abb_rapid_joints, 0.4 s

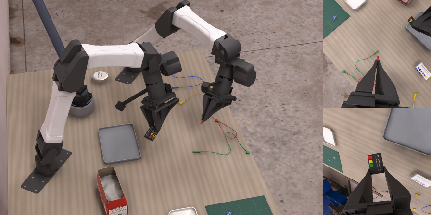R joints 51 21 85 68 110 -16, 335 -70 111, 34 -13 -93, -85 39 -36, 34. L joints 19 43 57 73 59 94, 470 26 124, -7 -52 -85, -96 27 -9, 5. Camera 908 -1196 1311, -33 67 -66, 90 44 0
T_ROB_R: MoveAbsJ [51.0,20.8,84.6,67.7,109.9,-15.8], vmax, fine, tool0;
T_ROB_R: g_MoveTo 34.4;
T_ROB_L: MoveAbsJ [19.0,42.5,56.9,73.5,58.9,93.7], vmax, fine, tool0;
T_ROB_L: g_MoveTo 4.9;

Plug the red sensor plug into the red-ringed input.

T_ROB_R: MoveAbsJ [60.5,29.7,80.8,74.4,129.5,-29.1], vmax, fine, tool0;
T_ROB_R: g_MoveTo 24.4;
T_ROB_L: MoveAbsJ [20.2,43.2,51.5,77.7,58.3,92.7], vmax, fine, tool0;
T_ROB_L: g_MoveTo 0.1;
